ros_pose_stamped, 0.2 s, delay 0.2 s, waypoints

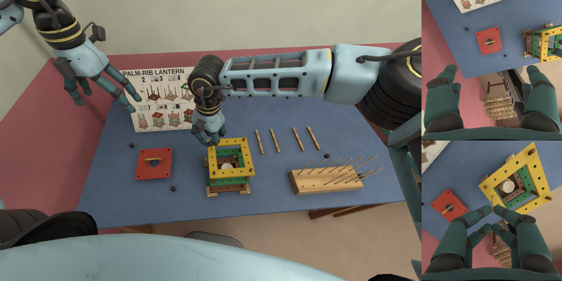R 412 72 281, 0 0 -100, -35 -94 0, 2, tips 19 -8 131, 19 10 131, -19 7 131, -19 -7 131. L 382 311 434, 0 0 -100, 0 -100 0, 112, tips 19 66 131, 19 -66 131, -19 -66 131, -19 66 131. Base. Camera 123 15 720, 54 9 -84, 17 -98 0
right_pose: {position: {x: 0.4125, y: 0.0718, z: 0.2814}, orientation: {x: -0.985, y: 0.175, z: 0.000, w: 0.001}}
right_gripper: {position: 0.0018}
right_thumb: {thumb_x: 0.0185, thumb_y: -0.0078, thumb_z: 0.1311}
right_index: {index_x: 0.0186, index_y: 0.0102, index_z: 0.1313}
right_middle: {middle_x: -0.0186, middle_y: 0.0071, middle_z: 0.1308}
right_ring: {ring_x: -0.0186, ring_y: -0.0072, ring_z: 0.1307}
left_pose: {position: {x: 0.3817, y: 0.3115, z: 0.4343}, orientation: {x: 1.000, y: 0.000, z: -0.001, w: 0.001}}
left_gripper: {position: 0.1117}
left_thumb: {thumb_x: 0.0186, thumb_y: 0.0661, thumb_z: 0.1310}
left_index: {index_x: 0.0186, index_y: -0.0661, index_z: 0.1310}
left_middle: {middle_x: -0.0186, middle_y: -0.0661, middle_z: 0.1310}
left_ring: {ring_x: -0.0186, ring_y: 0.0661, ring_z: 0.1310}
base: {forward: 0.0000, left: 0.0000, turn_left: 0.000}

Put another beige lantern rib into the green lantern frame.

right_pose: {position: {x: 0.4123, y: 0.0714, z: 0.2705}, orientation: {x: -0.985, y: 0.175, z: -0.001, w: -0.001}}
right_gripper: {position: 0.0001}
right_thumb: {thumb_x: 0.0185, thumb_y: -0.0055, thumb_z: 0.1311}
right_index: {index_x: 0.0186, index_y: 0.0069, index_z: 0.1297}
right_middle: {middle_x: -0.0186, middle_y: 0.0060, middle_z: 0.1311}
right_ring: {ring_x: -0.0186, ring_y: -0.0057, ring_z: 0.1301}
left_pose: {position: {x: 0.3817, y: 0.3105, z: 0.4345}, orientation: {x: 1.000, y: 0.000, z: -0.001, w: 0.000}}
base: {forward: 0.0002, left: -0.0001, turn_left: 0.000}
